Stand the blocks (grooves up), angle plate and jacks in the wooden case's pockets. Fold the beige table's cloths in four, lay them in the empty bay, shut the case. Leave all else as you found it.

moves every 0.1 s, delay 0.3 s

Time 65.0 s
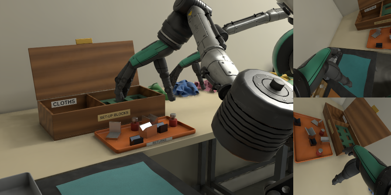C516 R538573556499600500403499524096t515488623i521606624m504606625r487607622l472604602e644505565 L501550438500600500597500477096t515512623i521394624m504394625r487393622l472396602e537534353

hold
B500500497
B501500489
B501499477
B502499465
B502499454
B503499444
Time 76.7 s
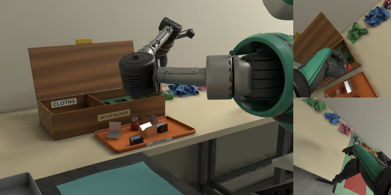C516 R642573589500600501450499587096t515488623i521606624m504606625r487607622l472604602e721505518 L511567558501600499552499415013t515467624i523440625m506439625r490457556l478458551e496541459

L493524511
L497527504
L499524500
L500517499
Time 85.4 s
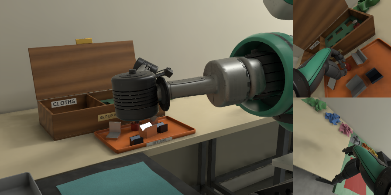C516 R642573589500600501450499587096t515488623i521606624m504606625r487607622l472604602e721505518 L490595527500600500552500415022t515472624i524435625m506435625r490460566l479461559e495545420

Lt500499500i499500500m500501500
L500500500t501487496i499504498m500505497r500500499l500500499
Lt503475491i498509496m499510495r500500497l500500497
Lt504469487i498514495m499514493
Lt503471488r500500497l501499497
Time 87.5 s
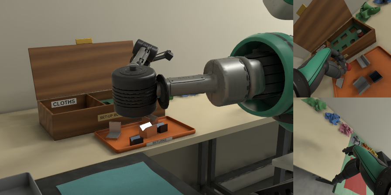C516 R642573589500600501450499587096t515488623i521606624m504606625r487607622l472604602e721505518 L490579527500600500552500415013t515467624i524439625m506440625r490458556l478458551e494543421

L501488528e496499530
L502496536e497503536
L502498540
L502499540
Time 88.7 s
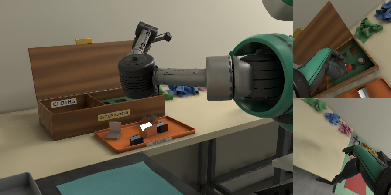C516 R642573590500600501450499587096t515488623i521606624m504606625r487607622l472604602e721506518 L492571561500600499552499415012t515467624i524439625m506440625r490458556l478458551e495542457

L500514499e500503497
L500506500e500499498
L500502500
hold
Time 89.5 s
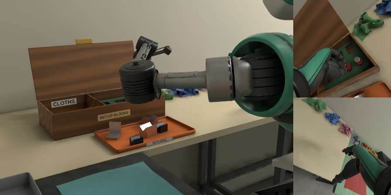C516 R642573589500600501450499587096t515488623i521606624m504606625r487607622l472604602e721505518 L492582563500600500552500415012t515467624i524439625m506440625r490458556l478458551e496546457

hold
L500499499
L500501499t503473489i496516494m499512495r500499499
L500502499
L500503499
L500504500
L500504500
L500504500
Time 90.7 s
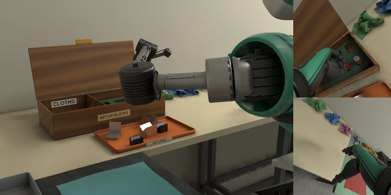C516 R642573589500600501450499587096t515488623i521606624m504606625r487607622l472604602e721505518 L491584563500600500552500415013t515467624i523438625m505440625r490457556l478458551e496547457

L500500500t502473488
hold
hold
hold
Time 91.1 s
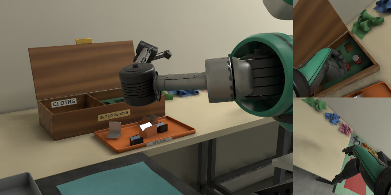C516 R642573589500600501450499587096t515488623i521606624m504606625r487607622l472604602e721505518 L492586563500600500552500415013t515467624i523438625m505440625r490457556l478458551e496548457

Lt502474489i498517493
Lt501480493i499513495m500509496
Lt500493498i500504499m500503499
Lt501500500i500499500m500499500
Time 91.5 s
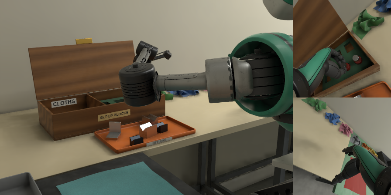C516 R642573589500600501450499587096t515488623i521606624m504606625r487607622l472604602e721505518 L492586563500600500552500415012t514467623i523438625m505440625r490457556l478458551e496548457

Lt501501500i499498500
Lt500501500i499498500m500498500
Lt500502500i499498500m500498500
Lt500505500i500494500m500494500r500501501l500501501
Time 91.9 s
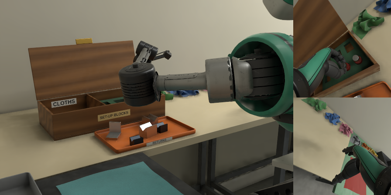C516 R642573589500600501450499587096t515488623i521606624m504606625r487607622l472604602e721505518 L492586563500600500552500415015t514468624i523438625m505439625r490457556l478458551e496548457

Lt500506500m501493500r500501502l501503503
Li501497500r500500505l500501503
Li501499500r500501504l501502505
Lt501501500r500501507l501501504
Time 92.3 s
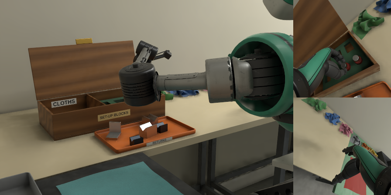C516 R642573589500600501450499587096t515488623i521606624m504606625r487607622l472604602e721505518 L492586563500600500552500415021t514471624i522434625m505436625r490457556l478458551e496548457

Ll500500502
Lr500501504l500500502
Lr500500502l500500502
Ll501501503
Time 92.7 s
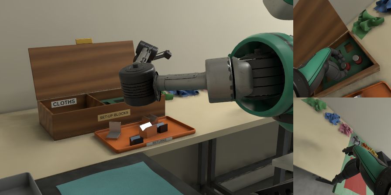C516 R642573589500600501450499587096t515488623i521606624m504606625r487607622l472604602e721505518 L492586563500600500552500415030t514476624i524431625m506430625r490459561l479461556e496548457

Lr500500501
L500498500
L500495500
L500488500
L500481500
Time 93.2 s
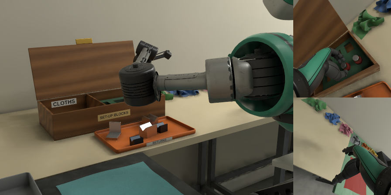C516 R642573589500600501450499587096t515488623i521606624m504606625r487607622l472604602e721505518 L492586563500600500552500415030t515476624i524431625m506430625r490460566l479461560e496548457

L501475499500501500500
L501472498500503500500
L502477495500507500500t500506500i500494500m501494500
L502486493500510500500t500512500i500488500m501488500
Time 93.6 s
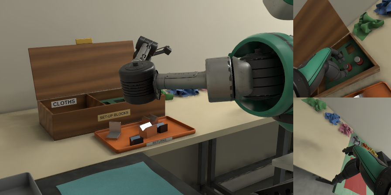C516 R642573589500600501450499587096t515488623i521606624m504606625r487607622l472604602e721505518 L492581563500600500552500415030t515476624i524431625m506430625r490460566l479461560e496546457

L504495492500513500500
L504498491500514500500m500494500
L504499491500515500500
L504499491500515500500e497498488
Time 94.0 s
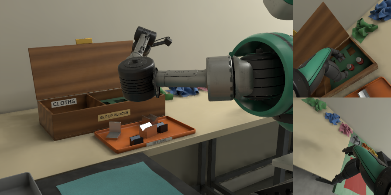C516 R642573589500600501450499587096t515488623i521606624m504606625r487607622l472604602e721505518 L492573561500600500543500410046t515483624i524422626m507422626r490460566l479461560e495544456

L504500491500514500500
L504500491500514500500
L504500491500515500500
L504499491501515499500
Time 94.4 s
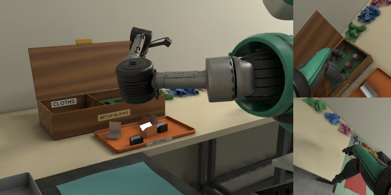C516 R642573589500600501450499587096t515488623i521606624m504606625r487607622l472604602e721505518 L494573558499600500523500403054t515488624i524419625m506419626r490460566l479461560e494544452

L504499491500514499500
L504500490500514500500
L503500491500515500500
L504500491500515500500
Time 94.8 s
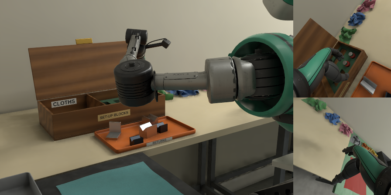C516 R642573589500600501450499587096t515488623i521606624m504606625r487607622l472604602e721506518 L496573554500600501503501400054t515488624i524419625m506419626r490460566l479461560e494544448

L504500491500515500500
L504499491500514500500
L504499491500514500500
L504500491500514500500
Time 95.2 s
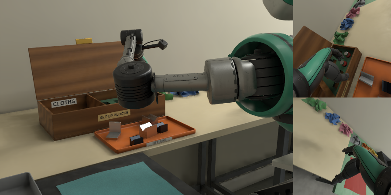C516 R642573589500600501450499587096t515488623i521606624m504606625r487607622l472604602e721506518 L497573550500600500483500401054t515488624i524419625m506419626r490460566l479461560e493545445

L504500491500515500500
L504500491500515499500
L504500491499515499500
L504500491500514500500e500498500
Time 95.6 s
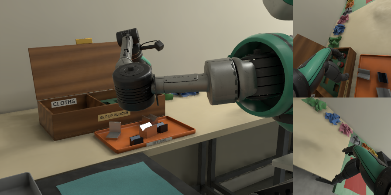C516 R642573589500600501450499587096t515488623i521606624m504606625r487607622l472604602e721506518 L499573547499600501464501407054t515488624i524419625m506419626r490460566l479461560e493546444

L504499491500514500500
L504499490500514500500
L505500491500515500500
L505500491500515500500
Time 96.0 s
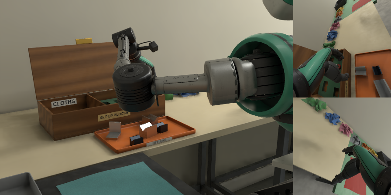C516 R642573589500600501450499587096t515488623i521606624m504606625r487607622l472604602e721505518 L501573543500600501445501416054t515488624i524419625m506419626r490460566l479461560e493547444

L504500491499515500500
L504500491499514500500
L504504492500513500500
L504510493500511500500
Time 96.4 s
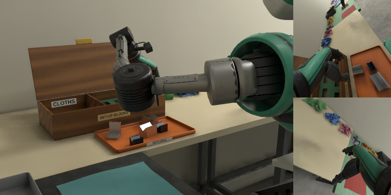C516 R642573589500600501450499587096t515488623i521606624m504606625r487607622l472604602e721505518 L502573539500600501429501429054t515488624i524419625m506419626r490460566l479461560e493547444

L502520495500508500500
L501530498
L500535499
L500532500e500506496
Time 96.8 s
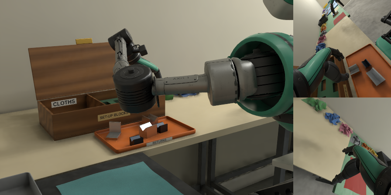C516 R642573589500600501450499587096t515488623i521606624m504606625r487607622l472604602e721505518 L504575536500600501418500443054t515488624i524419625m506419626r490460566l479461560e494548445

L500523500
L500515500
L500508499500501500500
hold
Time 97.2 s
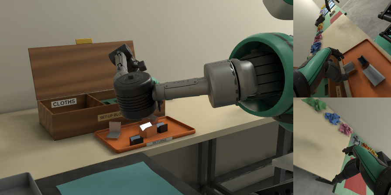C516 R642573589500600501450499587096t515488623i521606624m504606625r487607622l472604602e721505518 L504588536500600500417501444054t515488624i524419625m506419626r490460566l479461560e494551444

hold
hold
L500501500t500497500i500501500m500501500
L500503500t500490500i500504500m500505499r500500498l500499499
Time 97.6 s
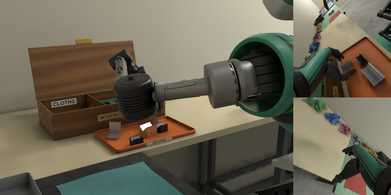C516 R642573589500600501450499587096t515488623i521606624m504606625r487607622l472604602e721505518 L504591536501600500416501445054t515488624i524419625m506419626r490460566l479461560e494552444

L501507500499500500500t500497500i500501500m500501500r500500499l500499500
L501510500t500490499i500505499m500505499r500500498l500500499
L501512500t500503500i500501500m500499500r500500501l500500501
L501512499499500501500
L501509499t500506501
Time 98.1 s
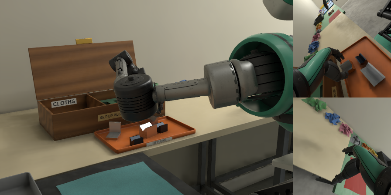C516 R642573589500600501450499587096t515488623i521606624m504606625r487607622l472604602e721506518 L504593536501600500416500445046t515482624i524421625m506422625r490460565l479461559e494553444

L501506500i500499500
hold
hold
hold
